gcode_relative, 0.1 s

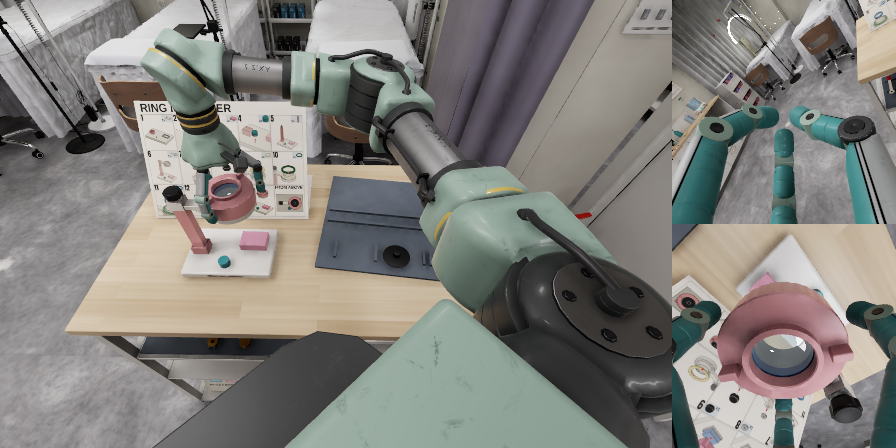R 558 -166 1012, 0 0 -100, 36 93 0, 113, tips 0 -65 147, 56 32 147, -56 32 147. L 256 475 1121, 96 -27 -10, -28 -94 -18, 12, tips 0 14 147, 12 -7 146, -13 -7 146. Base. Head -40 49. Camera 83 -49 1422, 50 -42 -75, -64 -77 0

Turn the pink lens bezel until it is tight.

T1 G91 G1 X-0.1 Y-0.5 Z-0.1 A0.0 B0.1 C12.6 S113.7
T2 G91 G1 X0.0 Y0.0 Z0.0 A0.0 B0.0 C0.0 S12.5
